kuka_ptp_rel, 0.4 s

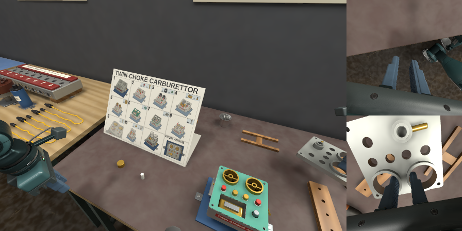R joints 108 84 -113 93 91 -85 -26, 401 -512 126, 1 0 -100, 57 -82 1, 21. L joints 79 85 -87 131 85 -73 -3, 346 304 108, 13 -16 -98, -75 -66 1, 20. Torso joints 375. Base. Head 0 37. Camera 116 0 517, 80 0 -60, 0 -100 0

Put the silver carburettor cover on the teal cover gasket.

R: PTP_REL {A1 4.99, A2 -2.70, A3 0.33, A4 15.56, A5 2.11, A6 -4.37, A7 -21.04}
R: GRIP(0.1)
